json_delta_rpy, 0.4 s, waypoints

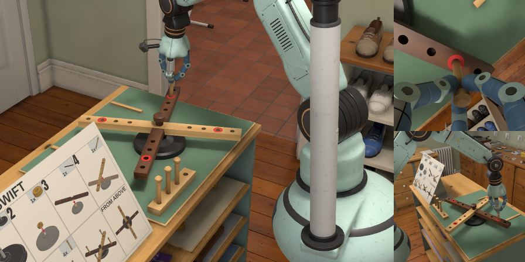R 522 -212 994, 11 -8 -99, 29 -95 10, 6, tips 0 -10 146, 10 6 146, -11 6 146. Base. Camera -315 1208 1863, 39 -74 -54, -88 -48 2

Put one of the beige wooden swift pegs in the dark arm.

{"arm": {"position": {"x": -14.4, "y": -4.1, "z": -0.3}, "rotation": {"roll": 0.0, "pitch": 0.0, "yaw": -5.6}, "grip": 0.00, "thumb": {"thumb_x": 0.0, "thumb_y": 10.0, "thumb_z": -5.0}, "index": {"index_x": -15.0, "index_y": -7.0, "index_z": -9.0}, "middle": {"middle_x": 16.0, "middle_y": -6.0, "middle_z": -9.0}}, "base": {"forward": -0.4, "left": 0.3, "turn_left": 0.0}}
